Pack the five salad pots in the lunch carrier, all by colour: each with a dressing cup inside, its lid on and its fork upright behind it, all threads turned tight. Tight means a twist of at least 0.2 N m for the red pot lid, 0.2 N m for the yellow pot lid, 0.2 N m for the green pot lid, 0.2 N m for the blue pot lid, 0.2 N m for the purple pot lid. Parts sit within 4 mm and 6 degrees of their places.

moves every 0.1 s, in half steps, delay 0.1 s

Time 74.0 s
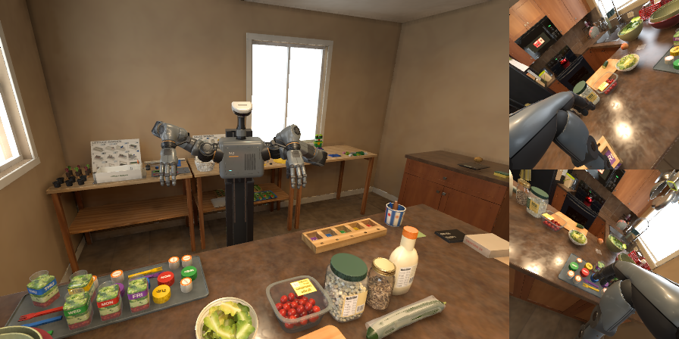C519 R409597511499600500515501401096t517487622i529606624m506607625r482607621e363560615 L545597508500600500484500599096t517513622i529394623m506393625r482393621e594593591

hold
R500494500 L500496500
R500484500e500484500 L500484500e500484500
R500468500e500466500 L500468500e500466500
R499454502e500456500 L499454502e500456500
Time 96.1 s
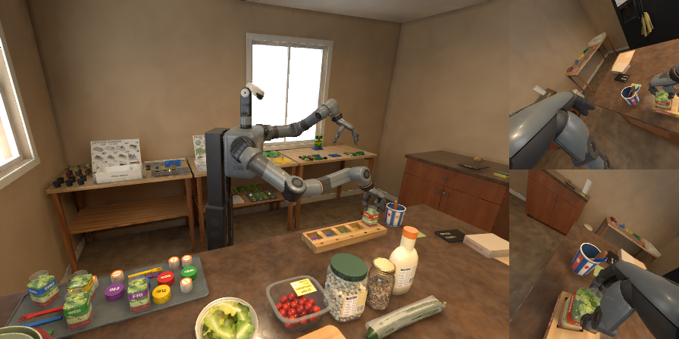C519 R652644530499600502600501506041t517516624i526574625m506573624r487542557e544601495 L633572600500600501402500519096t517513622i529394623m506393625r482393621e571567675

R500518500
R500510500
hold
hold
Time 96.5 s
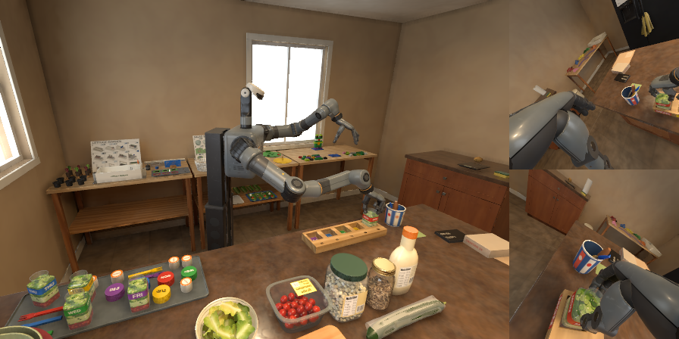C519 R652647530499600502600501506041t517516624i526575625m506573624r487542557e544603496 L634572600500600501402500519096t517513622i529394623m506393625r482393621e571567675

hold
Rt501512498i500493499m500495499r500501500
R500498500t500504500i500498500m500498500r500501500
R500494500t500499500i500501500m500501500r500499500
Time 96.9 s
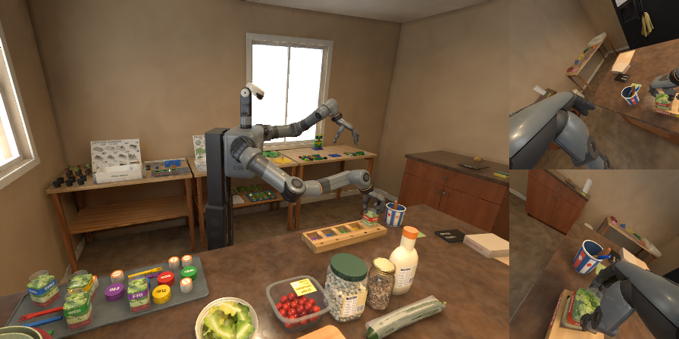C519 R652647530499600502600501506041t517516624i526575625m506573625r486543557e544603496 L634572601500600501402500519096t517513622i529394623m506393625r482393621e571567675

R498484499t500499500i500501500m500501500r500499500
R492458493500502500500t500499500i500502500m500502500e499482482
R483432484500504500500t500498500i500502500m500503500
R459430464500508500500t500495500i501506500m500507500r500500502
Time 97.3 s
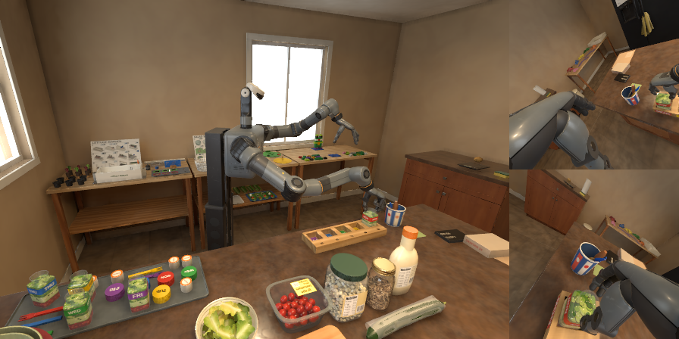C519 R651641529499600502600501505045t517514624i526577625m506575625r487542557e544601494 L634572601500600501402500519096t517513622i529394623m506393625r482393621e571567675

R433444442500514500500t500490500i501511500m500512500r500499505
R415452422500516500500i501511500m500512500r500499505
R404456411499516502500r500499506
R401456410501518503500t500498500r500499505
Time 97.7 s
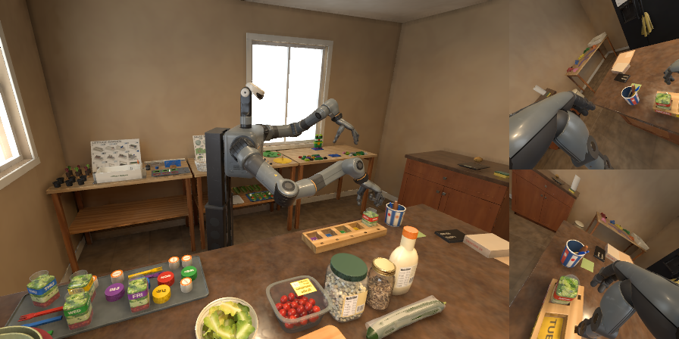C519 R634628513500600502600500494067t517505624i527588625m506588625r487541562e530600477 L633572600500600500402500519096t517513622i529394623m506393625r482393621e571567675

R400456412501518503500r500500504
R400456412499520502500e403474437
R401456410499520502500r500500501
R399456409501522503500
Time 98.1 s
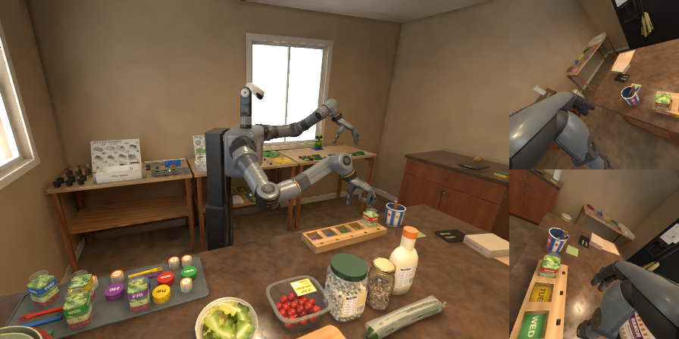C519 R614618494501600502598500479069t516504624i527589625m506589625r487540566e509596464 L634572600500600500402500519096t517513622i529394623m506393625r482393621e571567675

R399456409501522503500
R399456409499524502500
R401456410499526502500
R400456412499526502500e404484497
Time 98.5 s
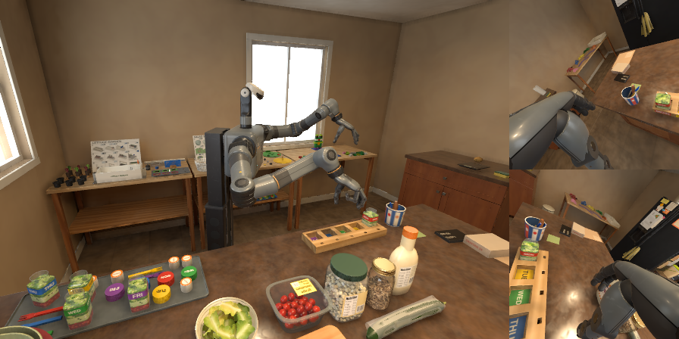C519 R593608475501600502593500463069t516504624i527589625m506589625r487540566e486588457 L633572600500600500402500519096t517513622i529394623m506393625r482393621e571567675

R400456412501526503500e416506509
R401458410501528503500e429520516
R400458407499532502500
R400458407499532502500
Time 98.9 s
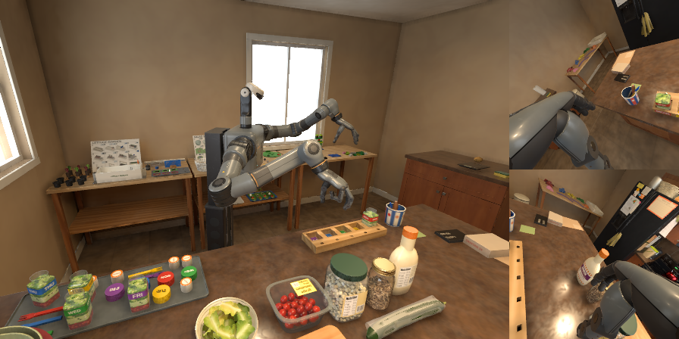C519 R572599456502600502583500445069t516504624i527589625m506589625r487540566e470592460 L633572600500600500402500519096t517513622i529394623m506393625r482393621e571567675

R399462409499534502500
R394474411500534504500
R387488413500536504500
R380498419499536502500
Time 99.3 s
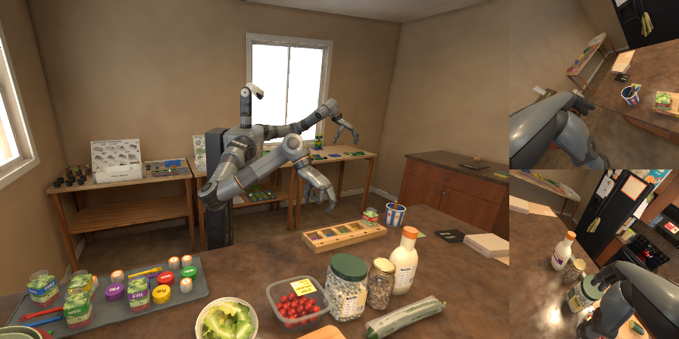C519 R554593439501600502570500428069t516504624i527589625m506589625r487540566e463596464 L633572600500600500402500519096t517513622i529394623m506393625r482393621e571567675

R377502426499538502500
R371504434501538503500e442514537
R367504444501538503500e428498540
R363504455499540502500e416486548
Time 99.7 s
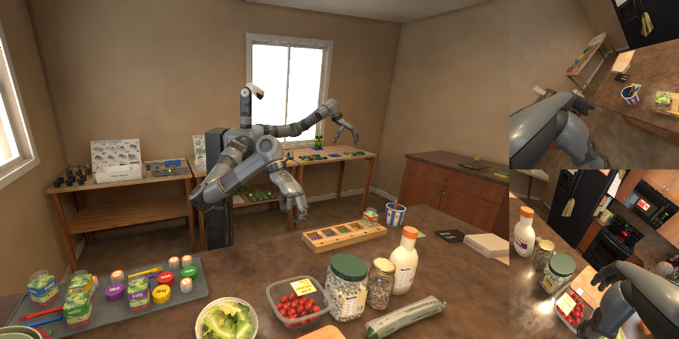C519 R528592424502600502548501412069t516504624i527589625m506589625r487540566e452602471 L634572600500600501402500519096t517513622i529394623m506393625r482393621e571567675

R362502463499540502500e426490550
R360502473499540502500e444504553
R361506480499540502500e456516555
R362518489501538503500e460520561
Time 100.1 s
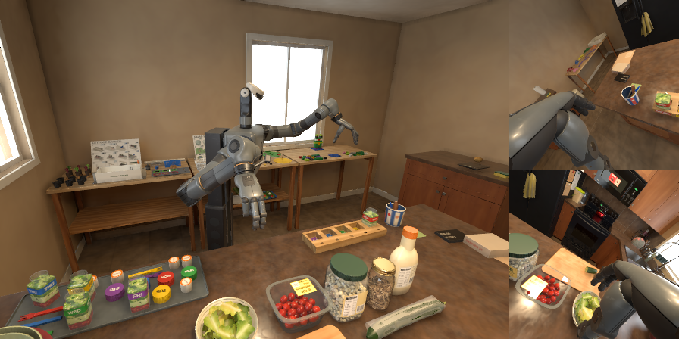C519 R495593416502600500517500401069t516504624i527589625m506589625r487540566e435602484 L633571600500600501402500519096t517513622i529394623m506393625r482393621e571567675

R364528494501538503500e462522567
R364536499501538503500e468522569
R364540501499538502500e471520570
R366542501500538500500
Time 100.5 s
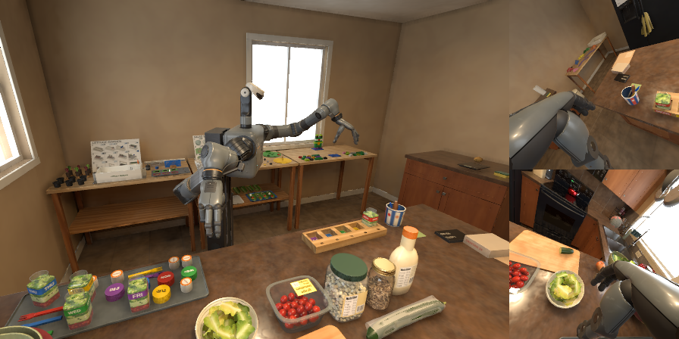C519 R470598415501600500493501400069t516504624i527589625m506589625r487540566e429606495 L633572600500600501402500519096t517513622i529394623m506393625r482393621e571567675

R366542499502536501500
R369542498501536503500e496522546
R368544500501536503500
R368546500500534500500
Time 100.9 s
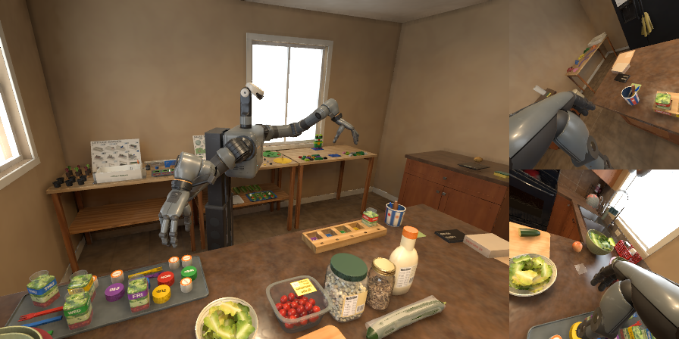C519 R437608414501600500463501407069t516504624i527589625m506589625r487540566e425611509 L633572600500600501402500519096t517513622i529394623m506393625r482393621e571567675

R366542499499534502500
R368542500501532503500
R368542500501532503500
R369544498499532502500
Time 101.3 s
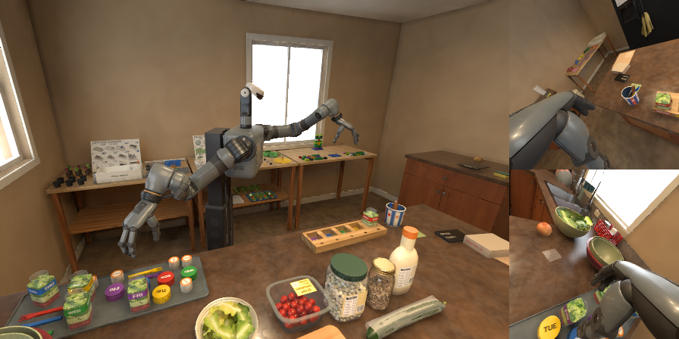C519 R412616414501600501445501417069t516504624i527589625m506589625r487540566e424611514 L633572601500600500402500519096t517513622i529394623m506393625r482393621e571567675

R369542498499532502500e489486500
R369542498499530502500e489480491
R369542498499530502500e490478481
R369542498499530502500
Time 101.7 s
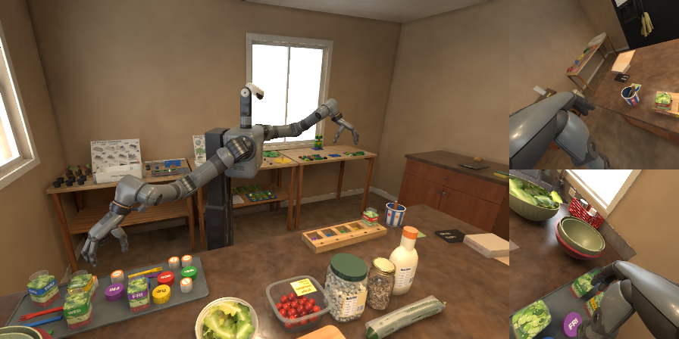C519 R380626413501600501425501434069t516504624i527589625m506589625r487540566e422607512 L633572600500600500402500519096t517513622i529394623m506393625r482393621e571567675

R378542498499528502500
R402542497499522502500
R432538496499516502500
R467524497
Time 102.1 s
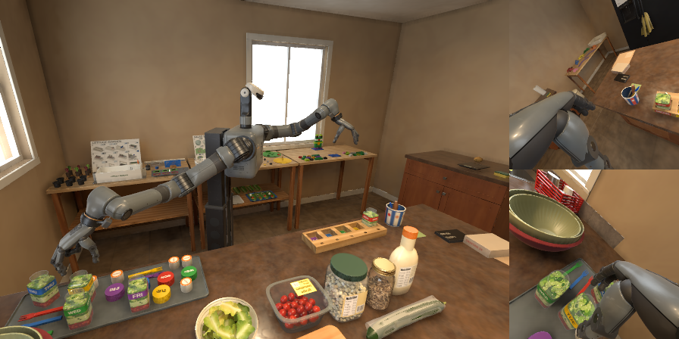C519 R360634413501600501416501446069t516504624i527589625m506589625r487540566e421603506 L633572600500600500402500519096t517513622i529394623m506393625r482393621e571567675

hold
R501500498
hold
hold
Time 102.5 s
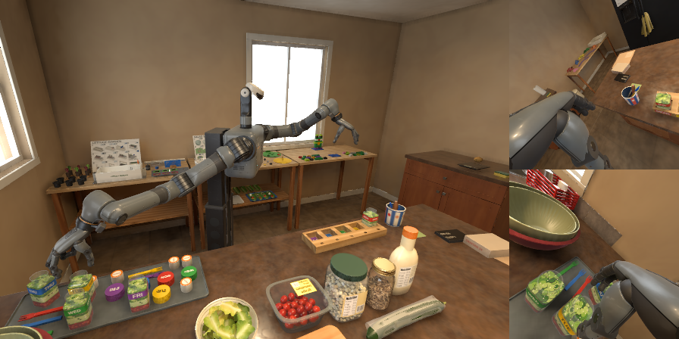C519 R357636413500600501414501448069t516504624i527589625m506589625r487540566e422602504 L634572601500600501402500519096t517513622i529394623m506393625r482393621e571567675

hold
hold
R503500499
hold
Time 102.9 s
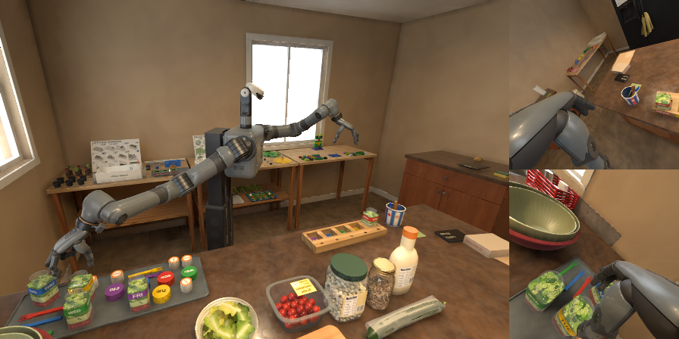C519 R357636413500600501415500448069t516504624i527589625m506589625r487540566e422602504 L633572600500600501402500519096t517513622i529394623m506393625r482393621e571567675

R501500498
hold
hold
hold
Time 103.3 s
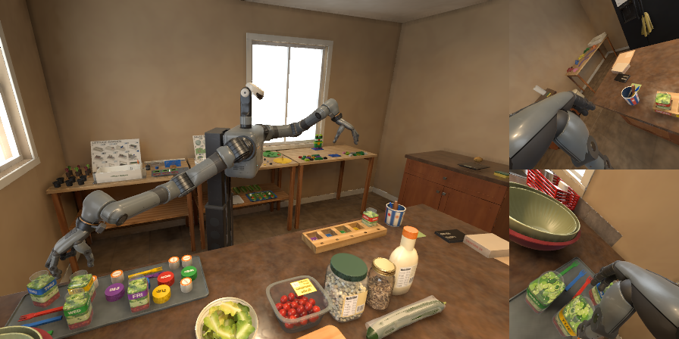C519 R357636412500600501415500448069t516504624i527589625m506589625r487540566e422602504 L633572600500600501402500519096t517513622i529394623m506393625r482393621e571567675

R501516503t500504500i500497500m500495500
R502532505498502499500
R502540505t500504500i500497500m500495500
R501538503t500504500i500497500
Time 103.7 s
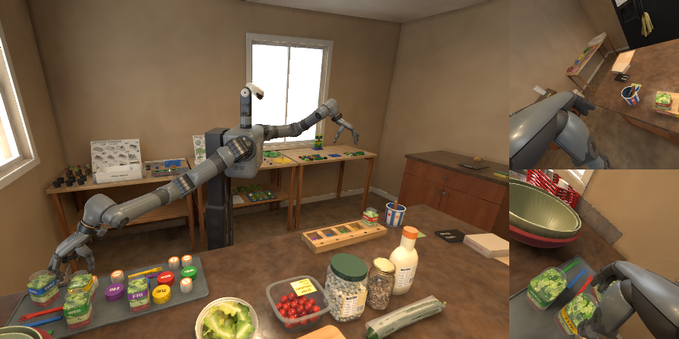C519 R357641413501600500414500449062t517508624i527587625m506585625r487540566e423604504 L633572600500600501402500519096t517513622i529394623m506393625r482393621e571567675

R500528500i500497500
R500518500t500501500i500501500m500498500
Rt501506500i500498500m500496500r500500499
Rt500501500i500500499m500499500r500500501
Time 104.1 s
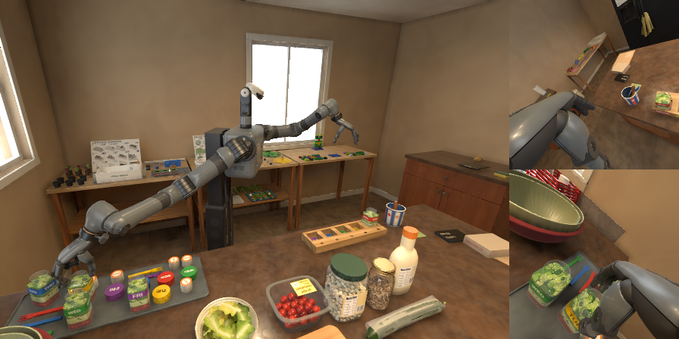C519 R357646413500600500414500449058t517510624i527585625m506583625r487540566e424605504 L633572600500600501402500519096t517513622i529394623m506393625r482393621e571567675

Rt500507499i500496499m500497499r500500499
R499500502t500498500i500499500m500502500r500500501
Rt500499500i500497500m500497500
R500500500i499495500m500495500
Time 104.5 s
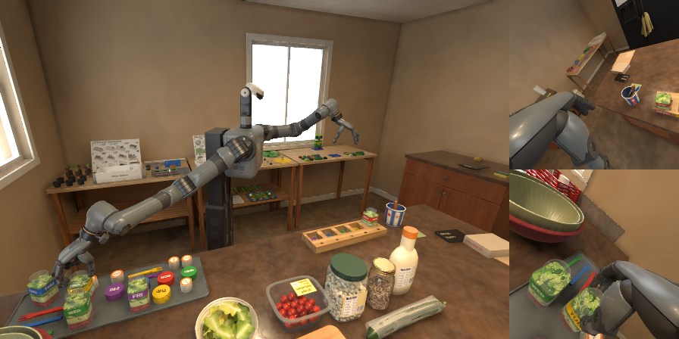C519 R357646413500600500414500449052t517513624i527583625m506581625r487540566e424605504 L633572600500600501402500519096t517513622i529394623m506393625r482393621e571567675

Rm500495500
Ri500495500m500495500
Ri500496500m500495500
Ri500496500m500495500
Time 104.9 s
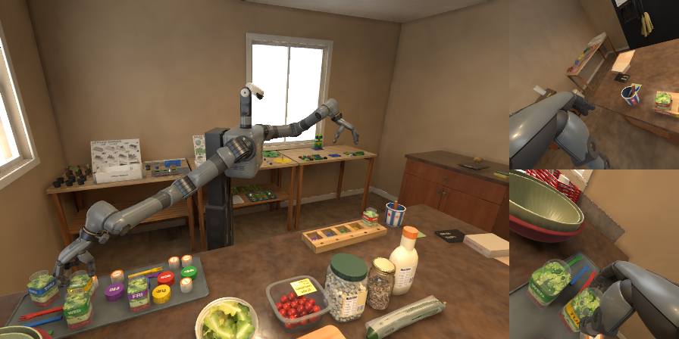C519 R357646413500600500414500449048t517512624i526577624m506576625r487540567e424605504 L633572600500600501402500519096t517513622i529394623m506393625r482393621e571567675

Ri500496500m500501500
Ri500496500
Ri500496500
Ri500496500
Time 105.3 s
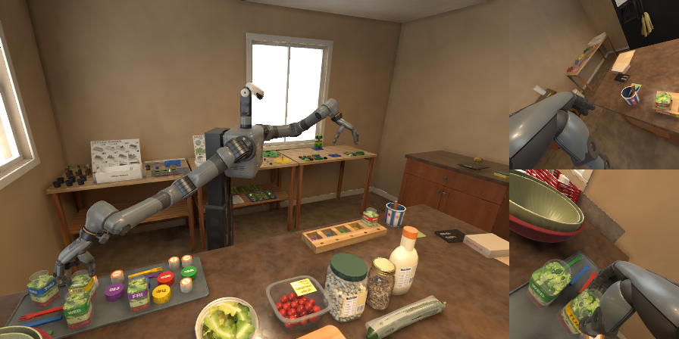C519 R357646413500600500414500449046t517511624i526572624m506575625r487540567e424605504 L633572600500600501402500519096t517513622i529394623m506393625r482393621e571567675

Rt500505500i500499500m500497500
Rt501512499i500497499m500494499r500500497
Rt501518498i500495499m500492498
Ri499493499r500500497
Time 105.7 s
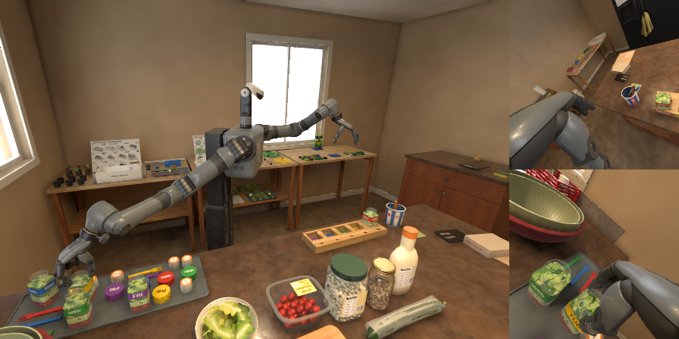C519 R357646413500600500414500449042t517514624i526572624m506573625r487540565e424605504 L633572600500600501402500519096t517513622i529394623m506393625r482393621e571567675

R500494500t501517498i499490499m500491498r500500497
R500470500i499490498r500500497
R502436501500498500500t501512499i499493499m500494499r500500497
R511400500500488500500t501513498m500494498r500500497
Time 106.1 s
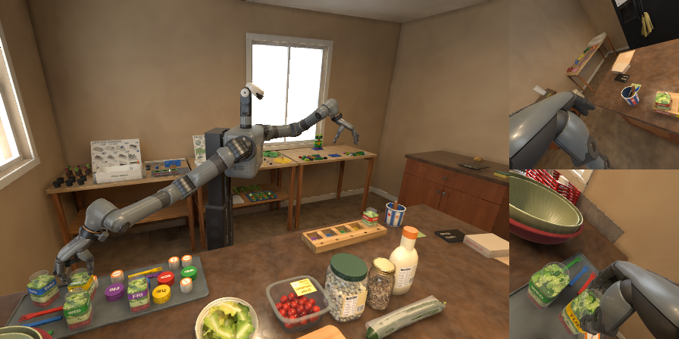C519 R357642413500600500414500449041t517514624i526571625m506572625r487540562e423605505 L633572600500600501402500519096t517513622i529394623m506393625r482393621e571567675

R525378502500478500500e487480505
R545382506500474500500t501515498i499492498m500493498r500501497e496494505
R565406505500472500500t501517498i499491498m500492498e508514501
R590442507500472500500e516532509
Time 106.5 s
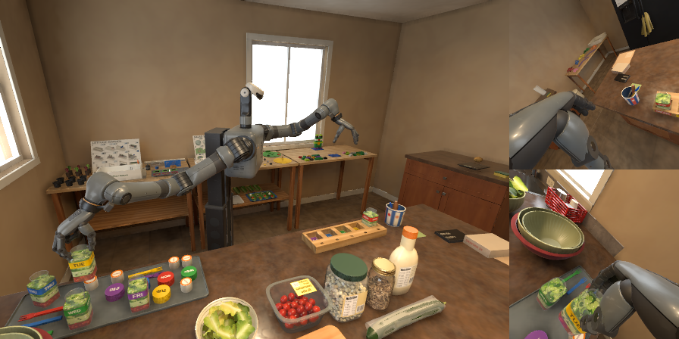C519 R367616414500600500425500434041t516514624i526571625m506573625r487541558e421603506 L633572601500600501402500519096t517513622i529394623m506393625r482393621e571567675

R614472507501470498500r500501499
R629490512501468498500
R635498512501466498500
R640500512501464498500
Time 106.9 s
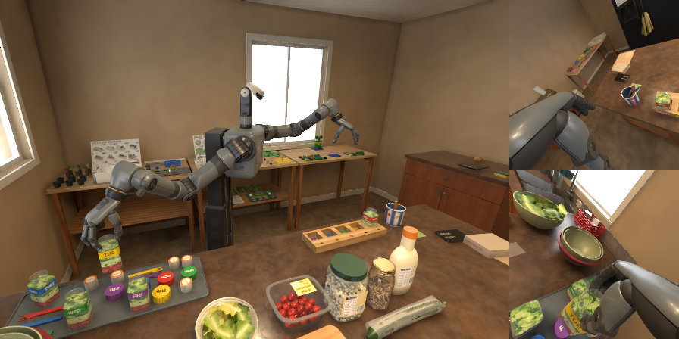C519 R392613417500600499442499419041t516514624i526571625m506573625r487542557e426612512 L633572600500600501402500519096t517513622i529394623m506393625r482393621e571567675

R641500510501464498500e516528524
R643500511501462498500e512520522
R640502512503460499500
R641502510502458496500
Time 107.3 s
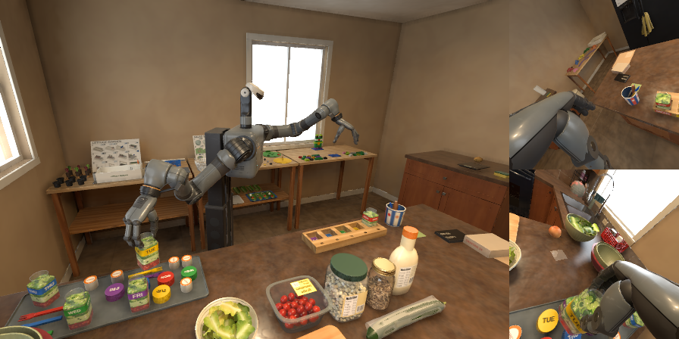C519 R418613419499600499463499407041t516514624i526571625m506573625r487542557e428616516 L633572600500600501402500519096t517513622i529394623m506393625r482393621e571567675

R643502511502458496500
R643502511501456498500
R641502510501456498500
R641502510501454498500t502517498r500501499
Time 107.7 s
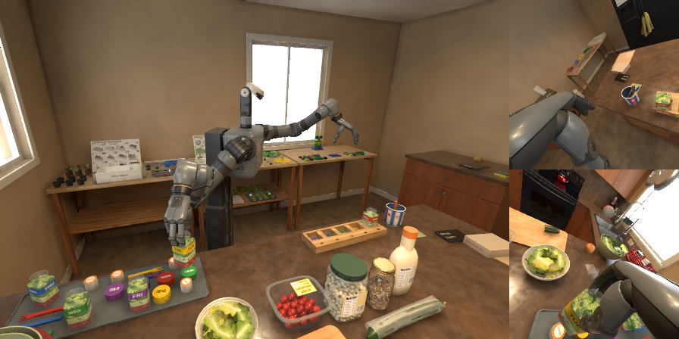C519 R451613422500600500497500400041t516514624i526571625m506573625r487542557e433621515 L633572600500600501402500519096t517513622i529394623m506393625r482393621e571567675

R643500511501452498500
R642500513501452498500
R642500513501452498500
R640500512501450498500
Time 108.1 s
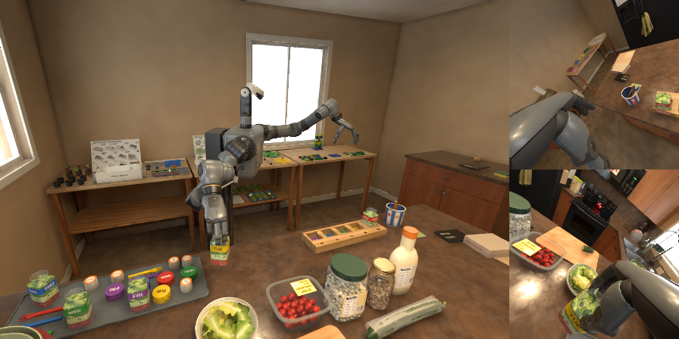C519 R477614425499600501527501404041t517514624i526571625m506573625r486543556e437622510 L633572600500600501402500519096t517513622i529394623m506393625r482393621e571567675

R639500514499450497500e523496449
R639500520499450497500e526494448
R638500526501450498500
R635500535501450498500
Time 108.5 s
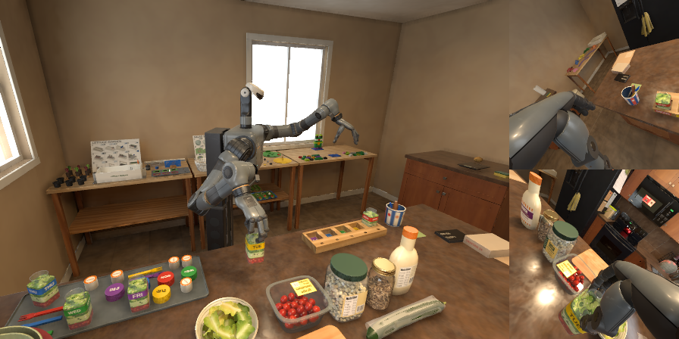C519 R510614430499600501564501423041t517514624i526571625m506573625r486543556e444621496 L633572600500600501402500519096t517513622i529394623m506393625r482393621e571567675

R631500545501450498500
R629500555501450498500
R626500562499450497500
R619500573499452497500
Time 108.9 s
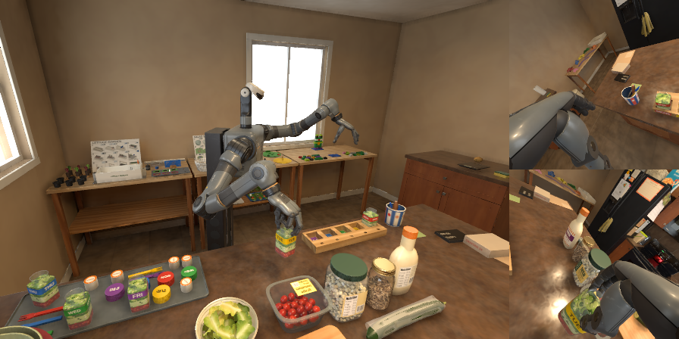C519 R534615440499600501585502447041t517514624i526571625m506573625r486543556e450620488 L633572600500600501402500519096t517513622i529394623m506393625r482393621e571567675

R614500581502454496500
R612498587502454496500
R608500590501456498500
R607502591501458498500
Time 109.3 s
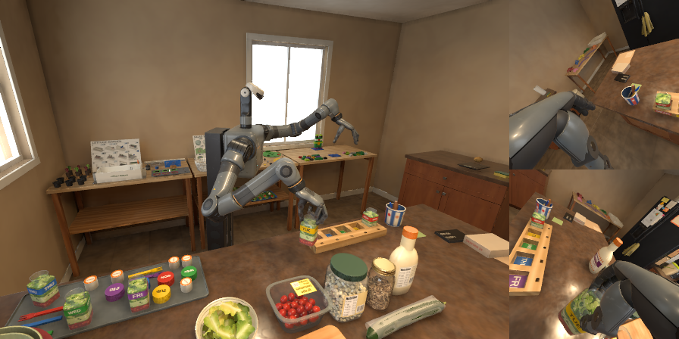C519 R561616460499600501598501483041t517514624i526571625m506573625r486543556e465617477 L633572600500600501402500519096t517513622i529394623m506393625r482393621e571567675

R607506591501458498500
R606512591501460498500
R606518591501462498500
R605524592501462498500
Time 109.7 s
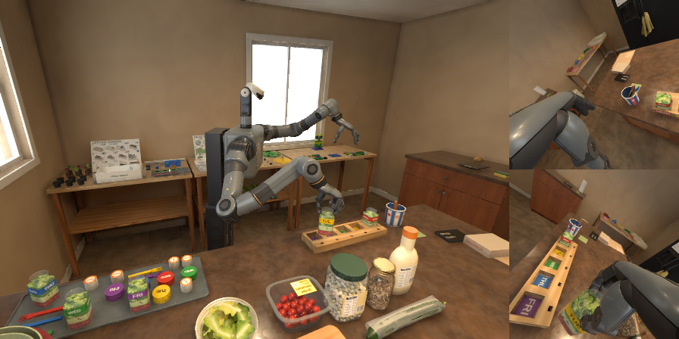C519 R580618477498600500600502509041t517514624i526571625m506573625r486543556e478615472 L633572600500600501402500519096t517513622i529394623m506393625r482393621e571567675

R605526592501464498500
R605526592501466498500
R606526591502466496500e607502524
R605526592502468496500
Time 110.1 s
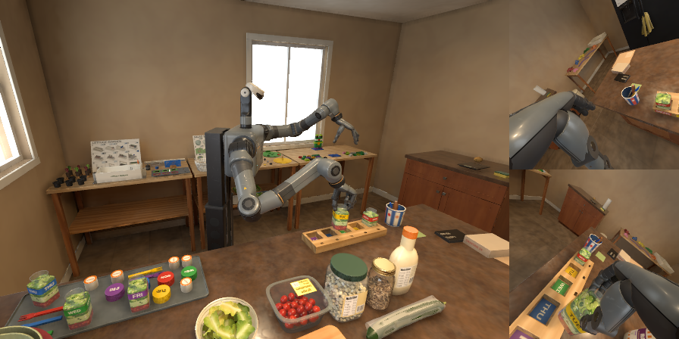C519 R604625499498600500593502538041t517514624i526571625m506573625r486543556e504613472 L634572600500600501402500519096t517513622i529394623m506393625r482393621e571567675

R603526592501468498500
R602526589501470498500
R595528584501472498500
R574532567502478496500
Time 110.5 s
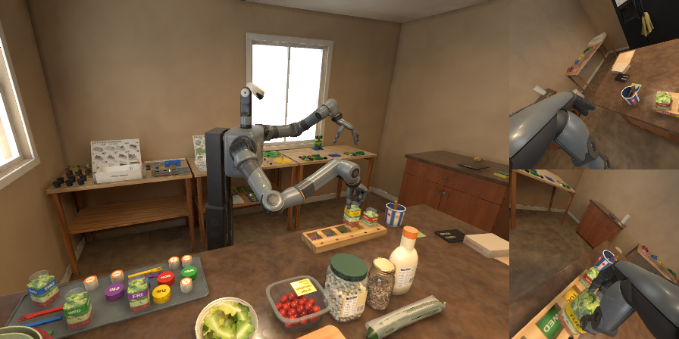C519 R622630515497600500583502555041t517514624i526571625m506573625r486543556e521611479 L634572600500600501402500519096t517513622i529394623m506393625r482393621e571567675

R550534546502484496500
R525522523501492498500
hold
R500498500
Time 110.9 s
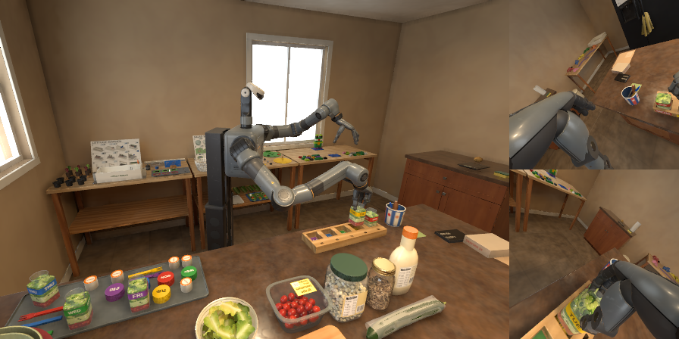C519 R632636524498600500577501563041t517514624i526571625m506573625r486543556e532610487 L634572601500600501402500519096t517513622i529394623m506393625r482393621e571567675

hold
hold
hold
R499498502
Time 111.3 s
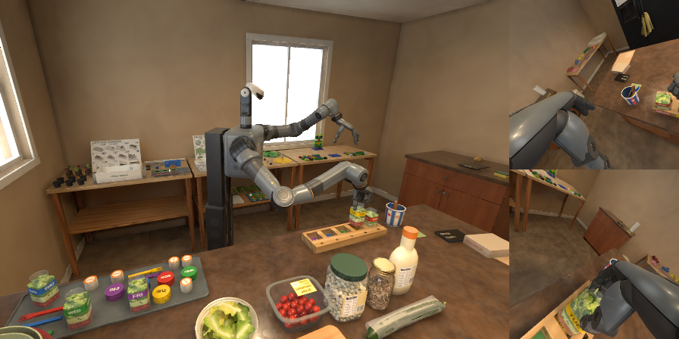C519 R631636524498600500578501563041t517514624i526571625m506573625r486543556e532610487 L634572600500600501402500519096t517513622i529394623m506393625r482393621e571567675

R499498502
R499498502
hold
hold
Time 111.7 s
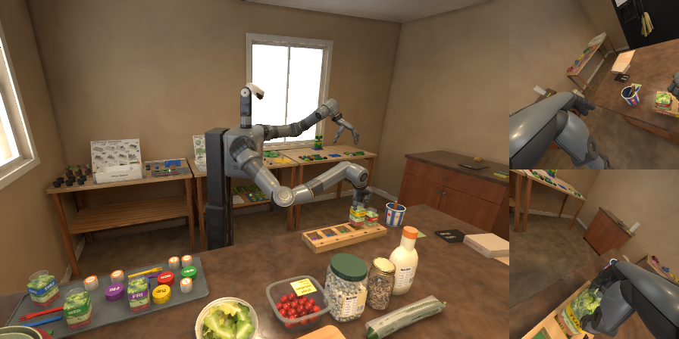C519 R631636524498600500578501563041t517514624i526571625m506573625r486543556e532610487 L633572600500600501402500519096t517513622i529394623m506393625r482393621e571567675

R503504499500498500500
R506512496500496500500
R505514498502496501500
R503512499t503517497
